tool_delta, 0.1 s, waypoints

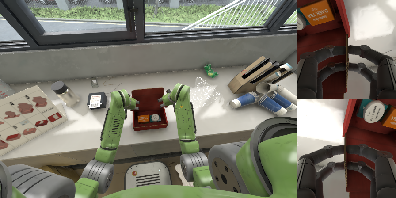R 111 654 415, -15 91 39, -93 1 -38, 0, tips 18 -8 130, 18 6 130, -18 6 130, -18 -8 130. L -111 655 389, 6 91 42, -99 -1 16, 0, tips 20 7 130, 18 -7 130, -18 -7 130, -18 8 130. Base. Head -7 56. Camera 814, 0 83 56, 100 0 0

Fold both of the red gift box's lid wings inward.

R498508501513500530500t500518486i500471474m500471475r500528475 L499492501487500471500t498482484i500527475m500528474r500471474 B500500500 E497500
